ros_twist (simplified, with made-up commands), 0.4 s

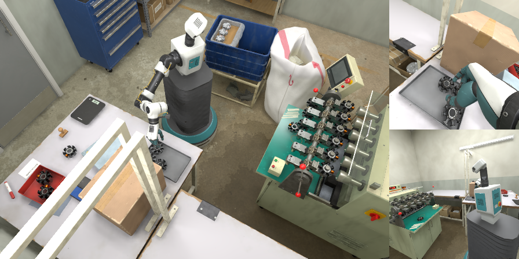R 533 -502 990, 24 19 -95, 62 -78 0, 25, tips 15 19 124, 15 75 126, 6 43 75, -10 41 66, -21 39 60. Base. Camera 1352 -737 2469, -45 27 -85, 51 86 0

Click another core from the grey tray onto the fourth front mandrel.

twist: {linear: {x: 0.011, y: -0.007, z: -0.028}, angular: {x: 0.00, y: 0.00, z: -0.07}}
gripper: {position: 0.025}
thumb: {thumb_x: 0.000, thumb_y: 0.000, thumb_z: 0.000}
index: {index_x: 0.000, index_y: 0.000, index_z: 0.000}
middle: {middle_x: 0.000, middle_y: 0.000, middle_z: 0.000}
ring: {ring_x: 0.000, ring_y: 0.000, ring_z: 0.000}
little: {little_x: 0.000, little_y: 0.000, little_z: 0.000}
cmd_vel: {linear: {x: 0.000, y: 0.000}, angular: {z: 0.000}}
